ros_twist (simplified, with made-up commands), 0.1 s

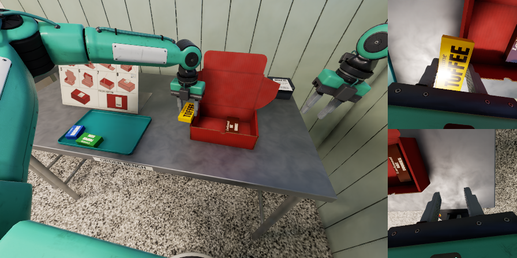R 606 -268 184, 1 21 -98, -3 -98 -21, 43. L 616 139 115, -1 1 -100, -8 -100 -1, 49. Base. Head 12 44. Camera 136 16 500, 70 15 -70, 21 -98 0

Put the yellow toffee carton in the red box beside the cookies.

right_twist: {linear: {x: 0.000, y: 0.000, z: 0.000}, angular: {x: 0.00, y: 0.00, z: 0.00}}
right_gripper: {position: 0.043}
left_twist: {linear: {x: 0.076, y: -0.235, z: -0.016}, angular: {x: 0.03, y: -0.03, z: 0.15}}
left_gripper: {position: 0.047}
cmd_vel: {linear: {x: 0.000, y: 0.000}, angular: {z: 0.00}}
head: {pan: 0.00, tilt: 0.00}
